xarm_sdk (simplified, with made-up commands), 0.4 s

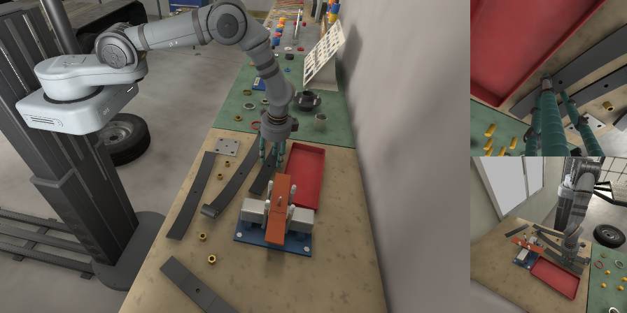R 634 167 24, 2 13 -99, -18 -98 -13, 53. Base. Camera 633 -539 669, -14 72 -68, 98 21 2
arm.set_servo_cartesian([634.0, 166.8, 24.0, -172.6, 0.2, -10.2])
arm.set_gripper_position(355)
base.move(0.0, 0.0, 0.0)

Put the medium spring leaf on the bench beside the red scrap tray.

arm.set_servo_cartesian([632.7, 165.7, 25.3, -173.1, 0.2, -8.7])
arm.set_gripper_position(322)
